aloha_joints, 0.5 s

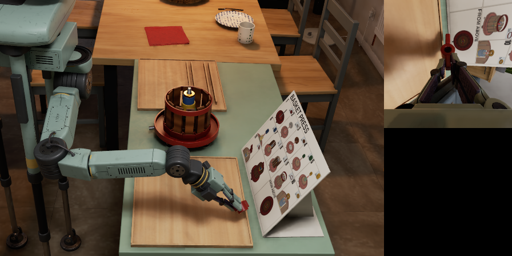R joints 91 83 -82 94 -90 53 -93, 786 -355 84, 71 11 -69, 70 2 72, 12. Torso joints 584. Base. Camera 650 -1496 1187, -1 81 -59, 100 6 7
[1.592, 1.455, -1.432, 1.641, -1.569, 0.919, -1.630, 0.10, 0.584, 0.000, 0.000, 0.000]

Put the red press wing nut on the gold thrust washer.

[1.529, 1.532, -1.416, 1.492, -1.382, 1.146, -1.353, 0.00, 0.584, 0.000, 0.000, 0.000]
